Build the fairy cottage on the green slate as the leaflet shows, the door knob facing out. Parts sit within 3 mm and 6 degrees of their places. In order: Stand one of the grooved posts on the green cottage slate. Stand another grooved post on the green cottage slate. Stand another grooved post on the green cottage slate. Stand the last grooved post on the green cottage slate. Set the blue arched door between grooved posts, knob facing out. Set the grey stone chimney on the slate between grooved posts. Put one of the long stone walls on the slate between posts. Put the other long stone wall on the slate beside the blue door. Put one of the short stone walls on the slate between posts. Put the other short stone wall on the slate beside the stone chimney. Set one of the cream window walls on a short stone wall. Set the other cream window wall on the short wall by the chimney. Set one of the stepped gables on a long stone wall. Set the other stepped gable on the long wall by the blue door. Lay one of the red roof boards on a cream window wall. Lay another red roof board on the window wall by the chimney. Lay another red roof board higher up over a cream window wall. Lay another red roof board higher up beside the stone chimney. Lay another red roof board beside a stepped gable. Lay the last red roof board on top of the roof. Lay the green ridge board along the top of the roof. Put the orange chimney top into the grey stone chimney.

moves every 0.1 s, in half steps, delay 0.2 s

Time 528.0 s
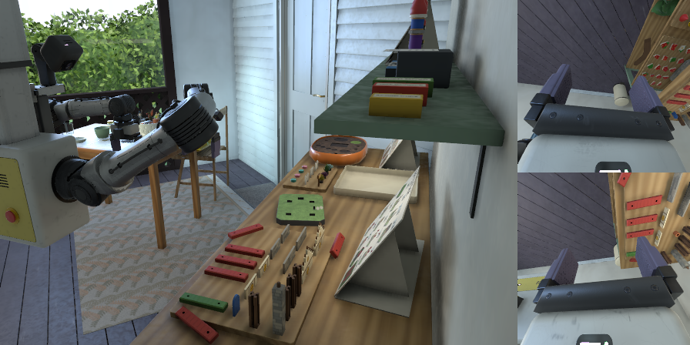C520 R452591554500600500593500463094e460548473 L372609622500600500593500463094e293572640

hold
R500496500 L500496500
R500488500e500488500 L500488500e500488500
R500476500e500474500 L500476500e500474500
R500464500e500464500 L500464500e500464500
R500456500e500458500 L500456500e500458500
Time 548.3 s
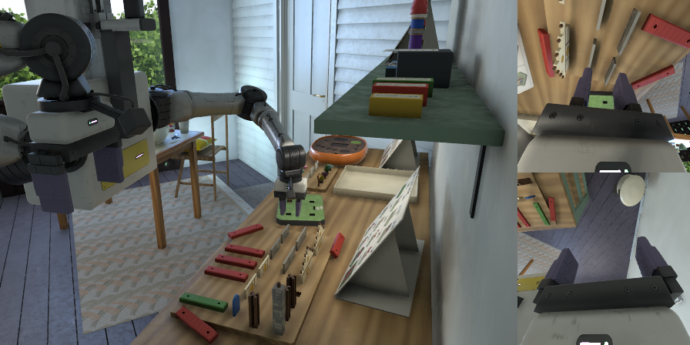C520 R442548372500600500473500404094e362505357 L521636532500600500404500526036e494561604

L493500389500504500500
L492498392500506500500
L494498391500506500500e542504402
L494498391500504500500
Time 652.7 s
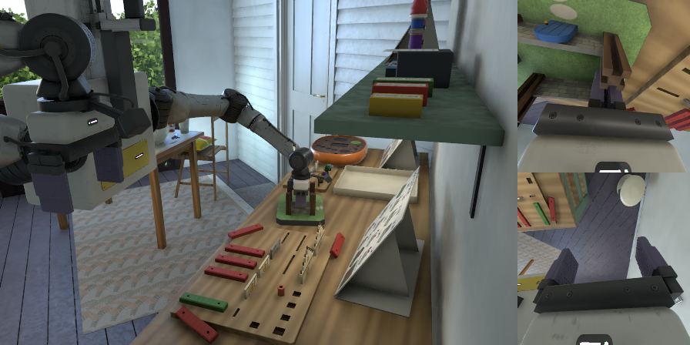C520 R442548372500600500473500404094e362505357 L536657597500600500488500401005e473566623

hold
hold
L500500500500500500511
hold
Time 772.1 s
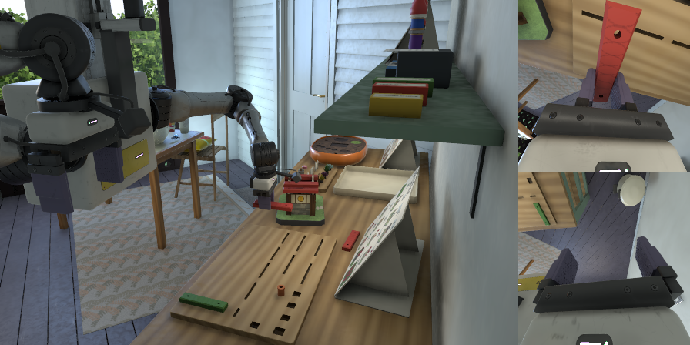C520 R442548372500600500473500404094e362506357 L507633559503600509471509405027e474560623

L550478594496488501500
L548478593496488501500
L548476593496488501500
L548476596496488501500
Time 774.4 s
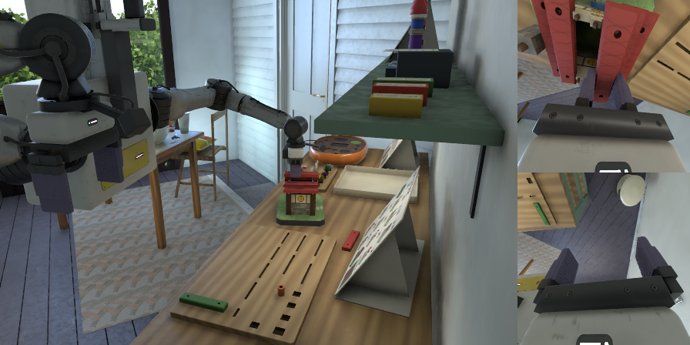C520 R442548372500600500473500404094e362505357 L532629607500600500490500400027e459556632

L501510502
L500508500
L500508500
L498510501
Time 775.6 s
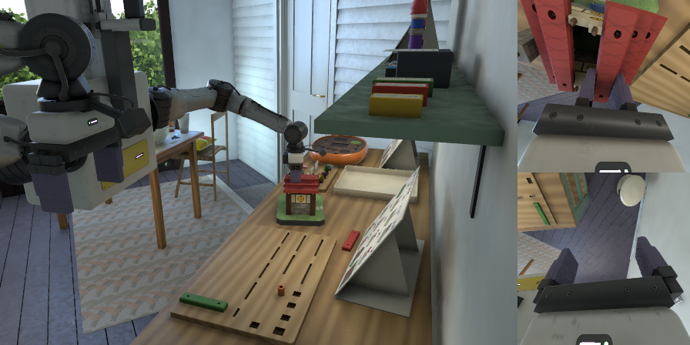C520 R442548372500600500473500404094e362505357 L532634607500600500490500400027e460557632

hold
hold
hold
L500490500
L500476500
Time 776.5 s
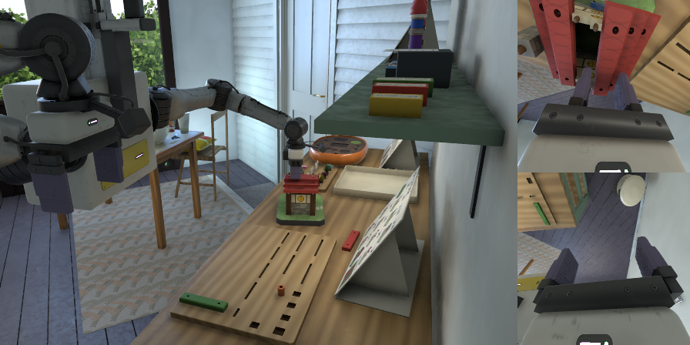C520 R442548372500600500473500404094e362505357 L532627607500600499490499400038e458555633

L538504450501470502500
L542512445501466502500
L546516443500464500500
L546518443500462500500
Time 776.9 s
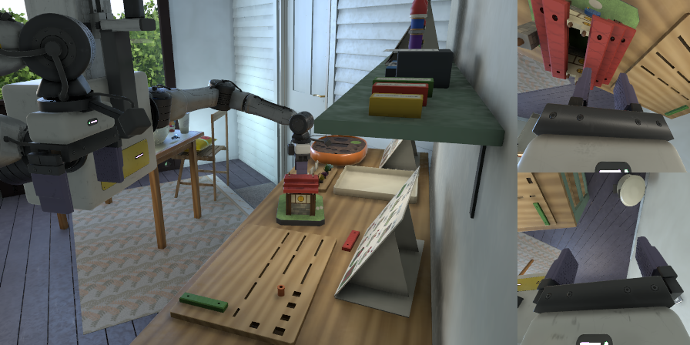C520 R442548372500600500473500404094e362505357 L540625597499600500512500401038e467557628

L546526443500462500500
L544536441502464499500
L544544441502464499500e554520451
L544548441499464498500e552520448
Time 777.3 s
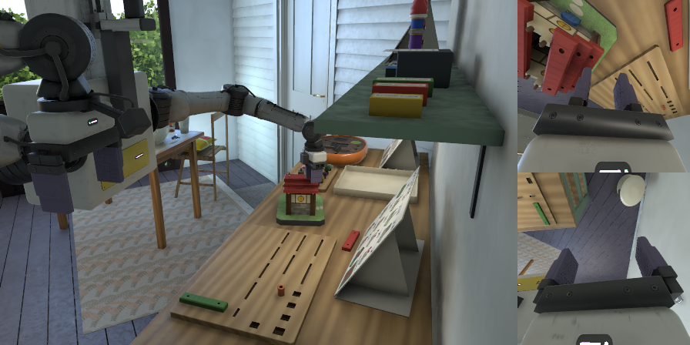C520 R442548372500600500473500404094e362505357 L550631584500600500540500408038e480562619

L546546443499464498500e550526445
L544548444500464500500e551528439
L543550442500464500500
L544548441502462499500
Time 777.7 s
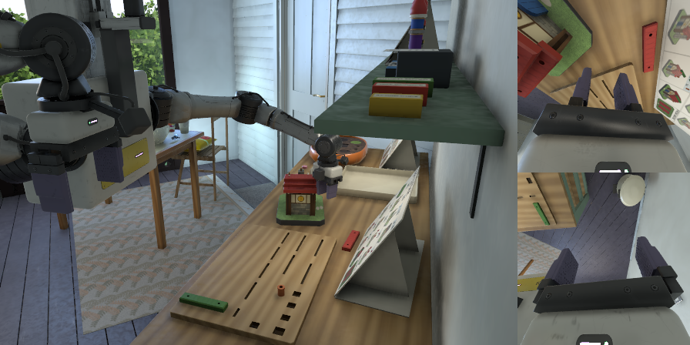C520 R442548372500600500473500404094e362505357 L559640573500600500561500421038e491567606

L546548443502462499500
L546548443499464498500
L538552450499470498500
L531552460502476499500
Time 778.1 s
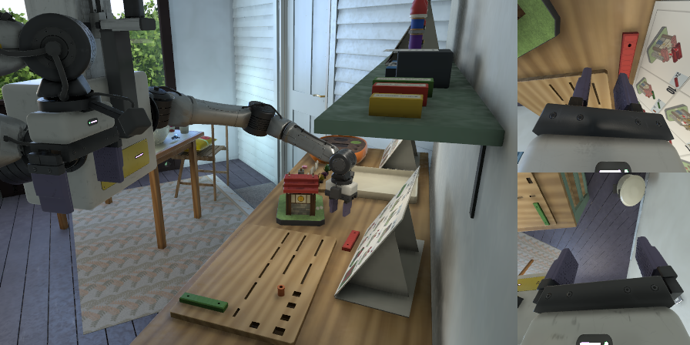C520 R442548372500600500473500404094e362505357 L568651560499600500581501442038e501575589

L519546475502484499500
L509536489
L503522501
L501510502500500500500
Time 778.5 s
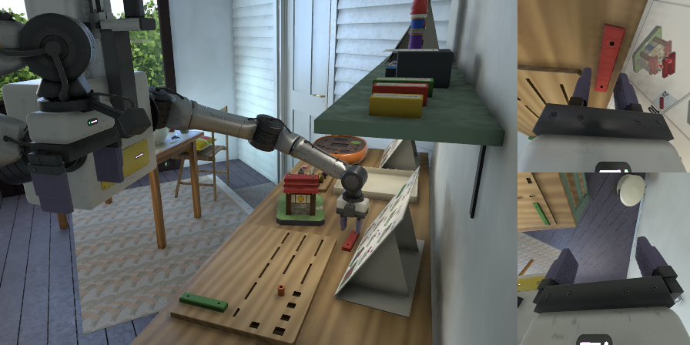C520 R442548372500600500473500404094e362505357 L574661552500600500589500455038e504582577

hold
hold
hold
hold
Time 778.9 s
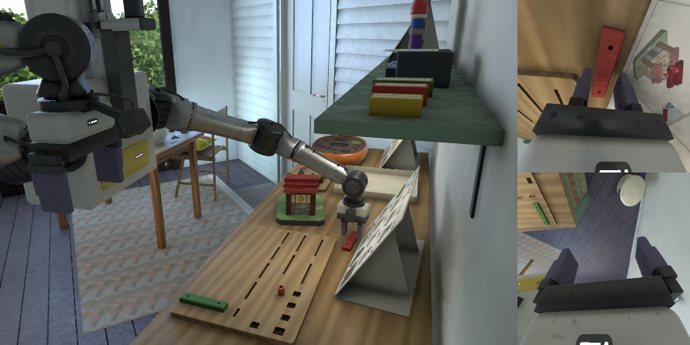C520 R442548372500600500473500404094e362505357 L574664552500600500589500455038e504583576

hold
L499508498
L499518498
L497524499
L500524500
L500518500
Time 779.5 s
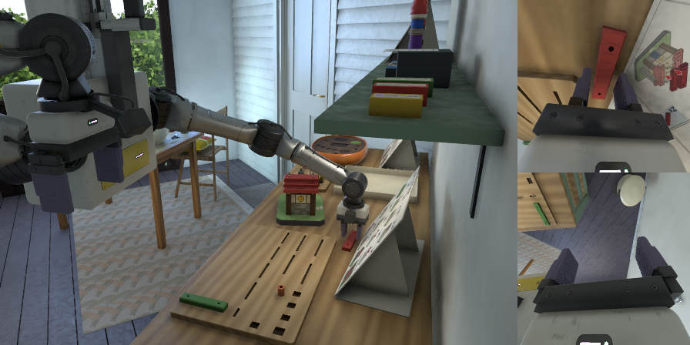C520 R442548372500600500473500404094e362505357 L574667552500600500590500455038e504585574

L499510498
L501504502
hold
hold
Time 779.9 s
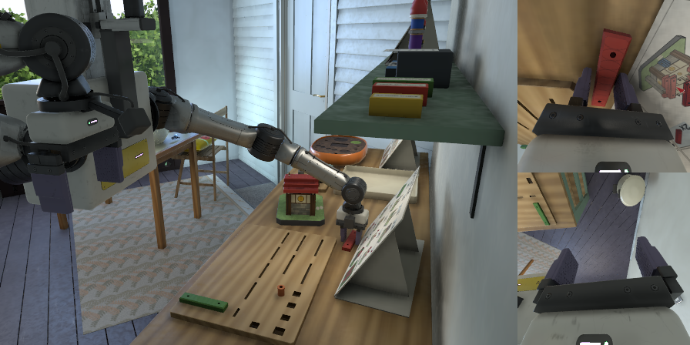C520 R442548372500600500473500404094e362505357 L574670552500600500590500455038e504587572

L499500498500500500462
hold
hold
hold
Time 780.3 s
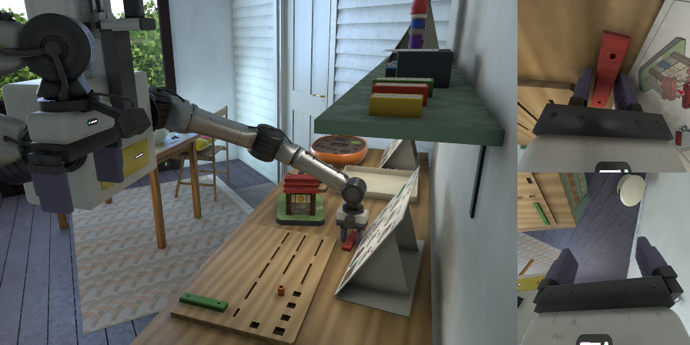C520 R442548372500600500473500404094e362505357 L574670552500600500590500455038e504587572

hold
hold
hold
hold
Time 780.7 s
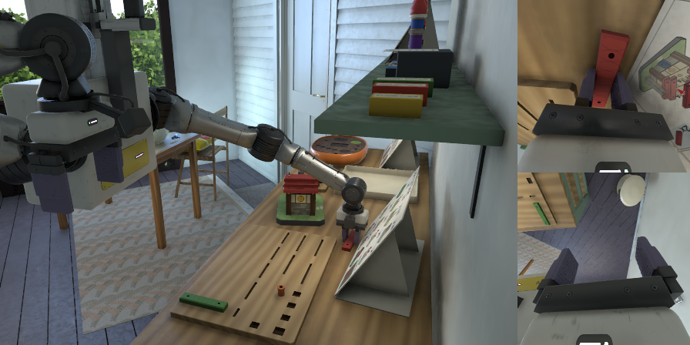C520 R442548372500600500473500404094e362505357 L574670552500600500590500455027e504587572

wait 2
L500488500
L500476500
L501458502e502468528
L499446506500502500500e501460538
L490440521500512500500e494458555
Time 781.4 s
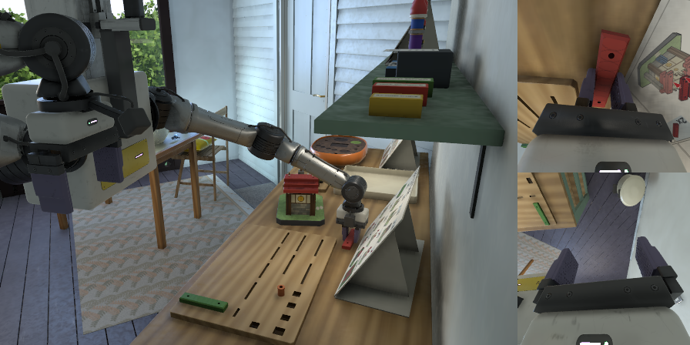C520 R442548372500600500473500404094e362505357 L574664552500600500589500455027e504583576

L478442539498522501500
L468446556498528501500
L463446566500534500500
L461446570500538500500
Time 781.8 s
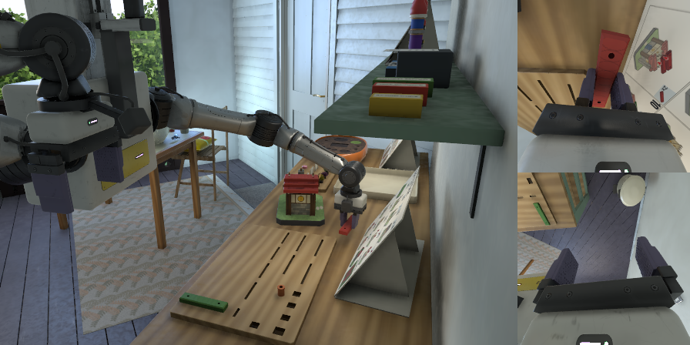C520 R442548372500600500473500404094e362505357 L570652560500600500582500443027e500575590

L462444572498538501500
L461446570499538503500
L461446570501536502500
L461446570500536500500
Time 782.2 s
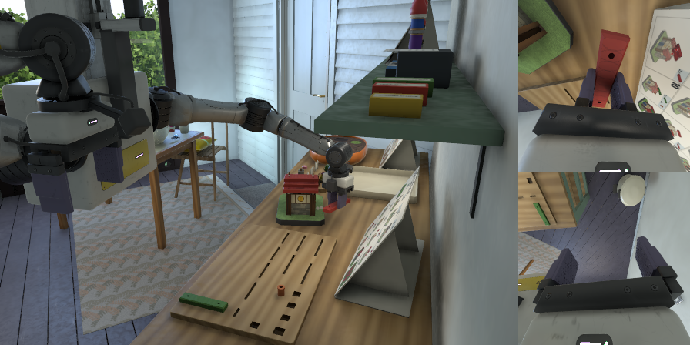C520 R442548372500600500473500404094e362505357 L561640575500600500562500422027e490567607

L462446572500538500500
L462452572500538500500
L461462570500536500500
L459472569499536503500
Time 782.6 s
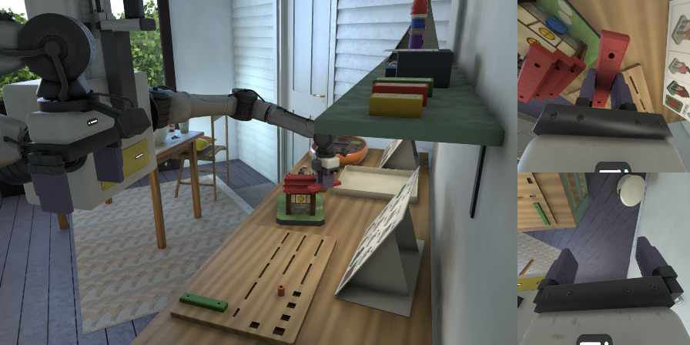C520 R442548372500600500473500404094e362505357 L554629589501600500541500409027e478561620

L462480569499538503500
L462486569500538500500
L461492567500536500500
L467502558500530500500
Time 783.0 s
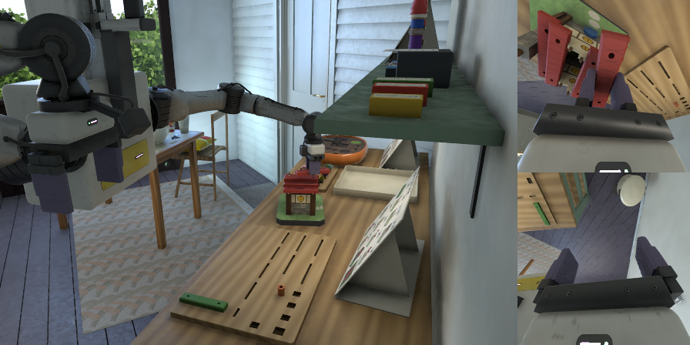C520 R442548372500600500473500404094e362505357 L544623606500600500510500401027e467558628

L474512547500524500500
L483522528500514500500
L493524512500506500500
L499518503
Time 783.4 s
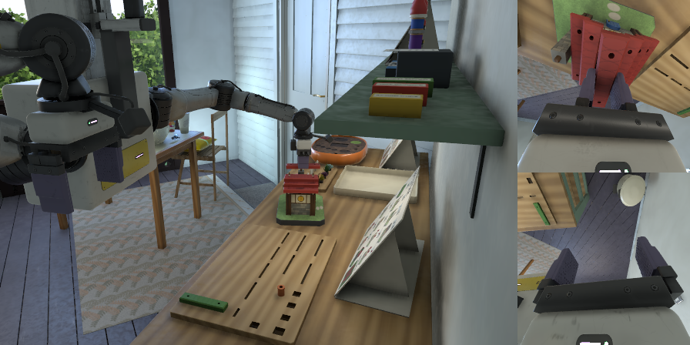C520 R442548372500600500473500404094e362505357 L538625616500600500493500400027e461556631

L500510500
hold
hold
hold
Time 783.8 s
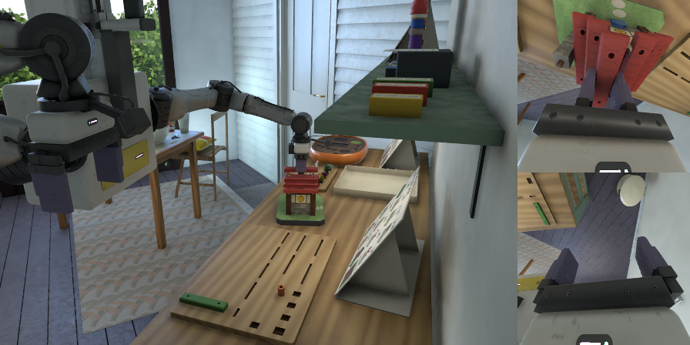C520 R442548372500600500473500404094e362505357 L538628617500600500491500400027e461557631

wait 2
L502500499
L503502501502502499500
L503506501503502501500
L503508501
L500508500
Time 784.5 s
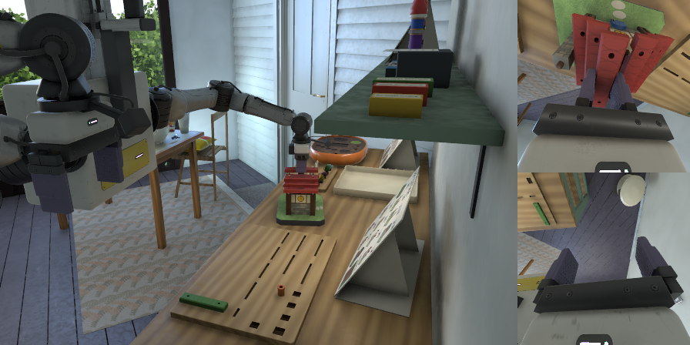C520 R442548372500600500473500404094e362505357 L538629617500600501490501400027e462557631

L500510500
L500510500
L499510498
L499510498
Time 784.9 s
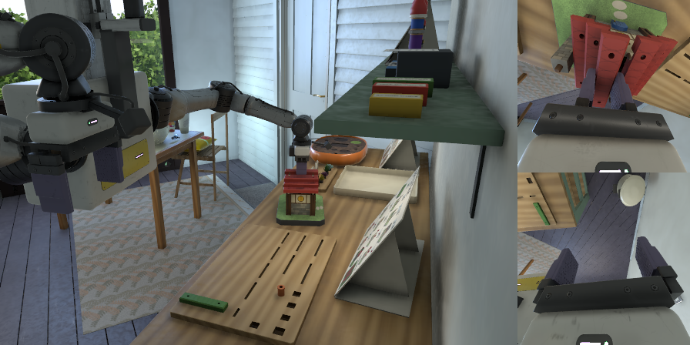C520 R442548372500600500473500404094e362505357 L538631617500600501490501400027e462558630

L500510500
L502508499
L502508499
L500506500
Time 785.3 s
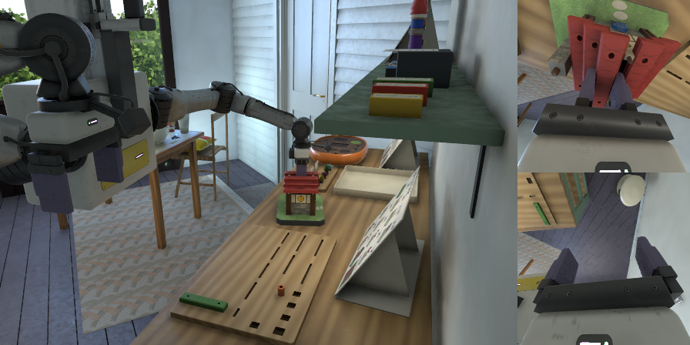C520 R442548372500600500473500404094e362505357 L538633617500600501490501400027e463558630

hold
L498500501500502500500
hold
hold
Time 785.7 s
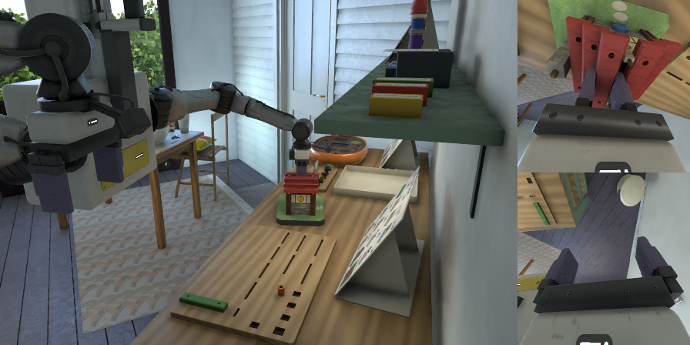C520 R442548372500600500473500404094e362505357 L538634617500600501490501401027e463559630

hold
L500500500500500500510
L500500500500500500504
hold
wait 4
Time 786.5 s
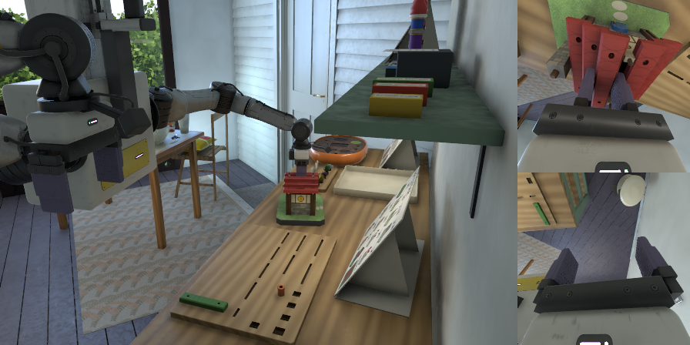C520 R442548372500600500473500404094e362505357 L538634617500600501489501401031e463558630

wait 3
L500492500
L500478500
L499462498497500499500
L496454491497500499513
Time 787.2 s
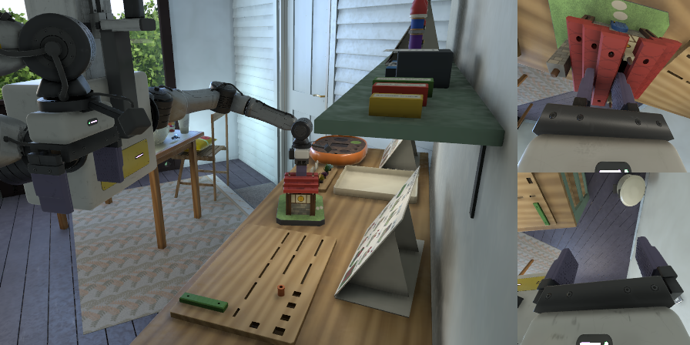C520 R442548372500600500473500404094e362505357 L538630617500600500489500401031e462558630

L484466470
L472486444500502500500
L461500425500504500500
L453506413501506502500
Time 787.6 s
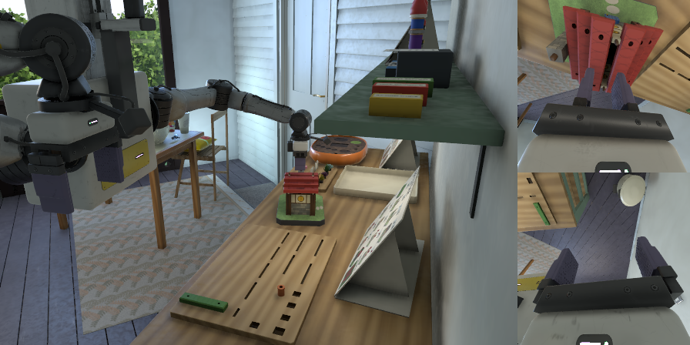C520 R442548372500600500473500404094e362505357 L534624608501600500488500401043e459556632

L452512407
L450518406498504501500
L452520407498506501500
L452520407500506500500e522504490
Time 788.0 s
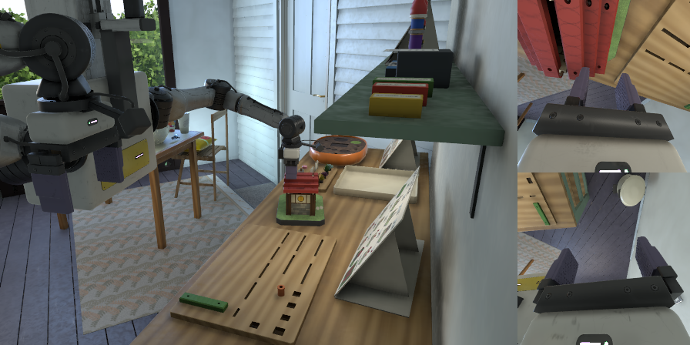C520 R442548372500600500473500404094e362505357 L524627590500600500485500401044e458556632

L452520407500504500500e530504487
L453520406498504501500
L452520407498506501500
L452520407500506500500
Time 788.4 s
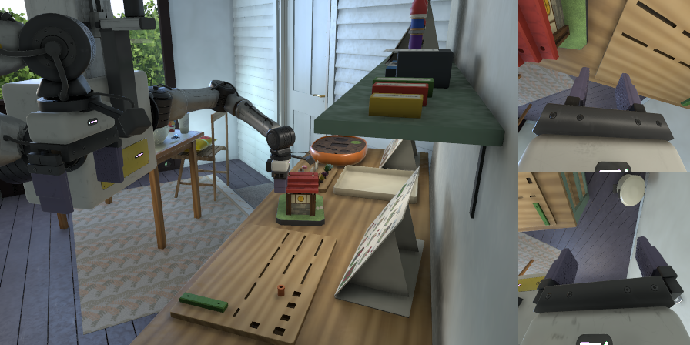C520 R442548372500600500473500404094e362506357 L512632567500600500481500402044e465558629

L452520407500504500500
L452520407498504501500
L452520407498506501500
L452520407500506500500e563532443
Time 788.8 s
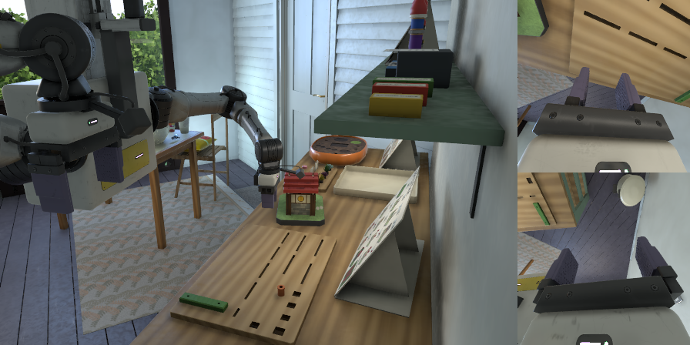C520 R442548372500600500473500404094e362505357 L503636549500600500478500402044e475564622

L452520407500504500500e563536433
L452520407500504500500e562540424
L452520407500506500500
L452520407500506500500
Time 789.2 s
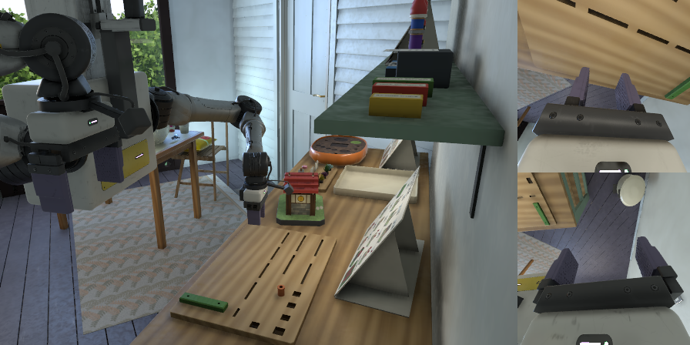C520 R442548372500600500473500404094e362505357 L492640529500600500475500403044e489572607

L452520407498504501500
L452520407498504501500e539548401
L452520407500506500500e535544394
L452520407500506500500e527544390
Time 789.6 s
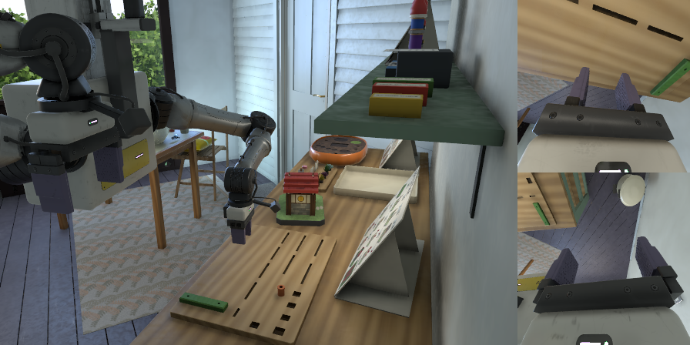C520 R442548372500600500473500404094e362505357 L480645505500600500470500404044e499583586

L452520407500504500500
L453520409500504500500
L452520407500506500500
L453520409
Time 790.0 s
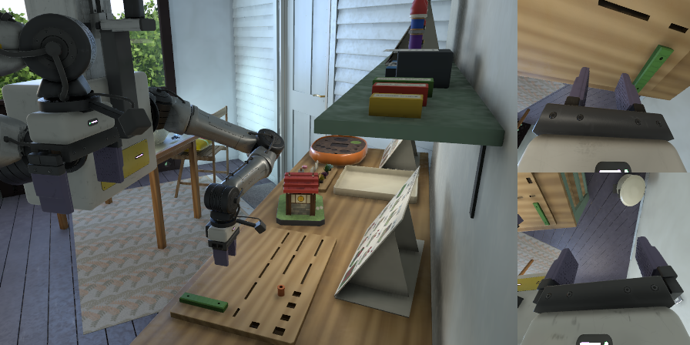C520 R442548372500600500473500404094e362505357 L471649488500600500467500405044e503593562

L459526422497504499500e487530410
L468532439497504499500
L481532465
L490528485
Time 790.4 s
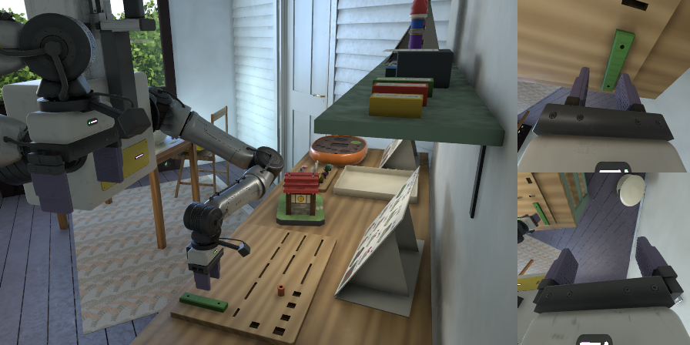C520 R442548372500600500473500404094e362505357 L462655470500600500464500407044e501601542

L498520497
L500510500
L500504500
hold
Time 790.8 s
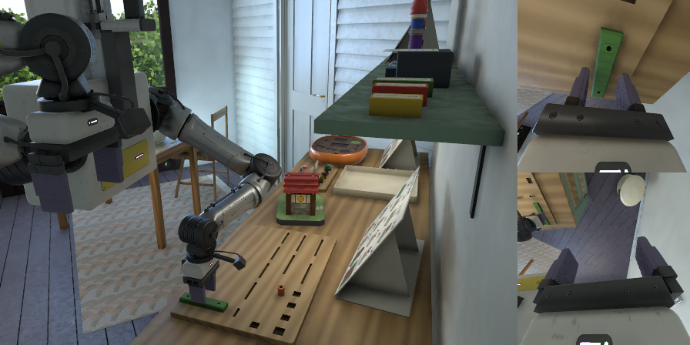C520 R442548372500600500473500404094e362505357 L460659468500600500464500407044e499603540

hold
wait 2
L499508503
L498516504
L497526502
